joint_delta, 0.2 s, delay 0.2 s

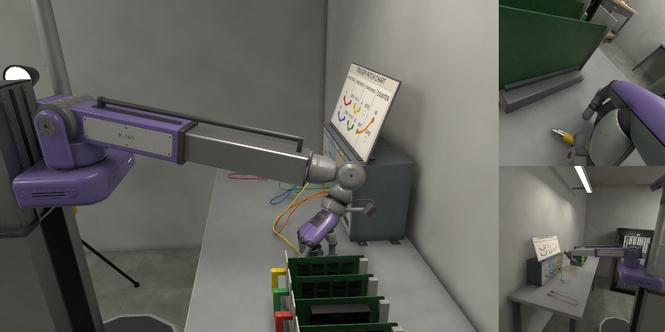R joints 15 80 291 -26 -105 142, 705 -268 29, 6 -8 -99, -91 -42 -2, 7, tips 17 29 104, 18 67 105, 6 36 87, -8 31 78, -18 32 71. Torso joints 704. Base. Camera 563 -988 589, -2 93 -37, 100 0 -5

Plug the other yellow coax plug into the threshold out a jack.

R498486480508593509499t500500501i500500500m500500500r500500499l500500500 B500500500
